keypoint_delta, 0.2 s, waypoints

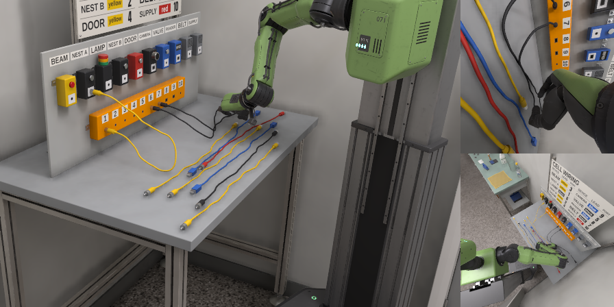R 54 637 1787, 18 68 71, -94 -9 33, 12, tips 17 28 106, 17 65 108, 7 44 74, -10 40 66. Base. Camera 676, 2 40 92, 100 -6 0

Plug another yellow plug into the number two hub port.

R501503500500499500500499500t500500500i500501499m500500499r500500499 B500500500
